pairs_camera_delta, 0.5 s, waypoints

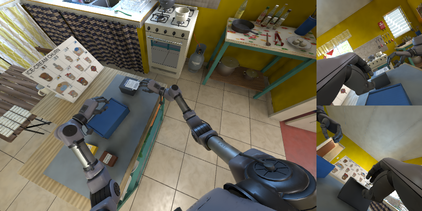R -119 -130 781, -81 -5 58, -45 -57 -69, 29, tips 15 25 124, 23 70 125, 5 68 126, -13 70 122, -33 71 110. L -305 -3 621, 33 -11 94, -18 97 18, 14, tips 15 -32 124, 22 -62 125, 5 -61 125, -12 -62 122, -31 -62 110. Base. Camera 725, 0 -47 -88

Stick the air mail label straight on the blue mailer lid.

R: position x=-32 y=-18 z=+18 rotation rx=-1.0 ry=-0.2 rz=-1.2 grip=-16 thumb thumb_x=+0 thumb_y=+7 thumb_z=+0 index index_x=+0 index_y=-8 index_z=+0 middle middle_x=+0 middle_y=-11 middle_z=+0 ring ring_x=+0 ring_y=-10 ring_z=+0 little little_x=+2 little_y=-10 little_z=-1 | L: position x=+0 y=+0 z=+0 grip=+1 thumb thumb_x=+0 thumb_y=+0 thumb_z=+0 index index_x=+0 index_y=+0 index_z=+0 middle middle_x=+0 middle_y=+0 middle_z=+0 ring ring_x=+0 ring_y=-1 ring_z=+0 little little_x=+0 little_y=-1 little_z=+0 | base forward=+0 left=+0 turn_left=+0.0
